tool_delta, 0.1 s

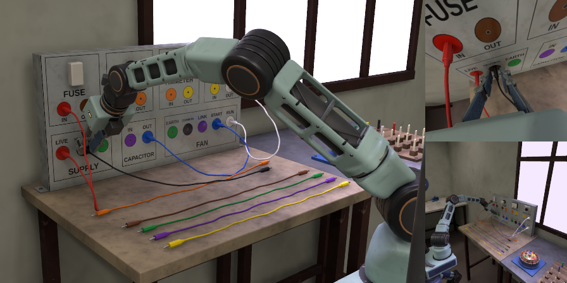R -301 392 1306, -46 70 55, 78 1 63, 24. Base. Camera 504, 1 28 96, 100 -2 0

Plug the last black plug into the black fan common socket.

R500500493 B500500500
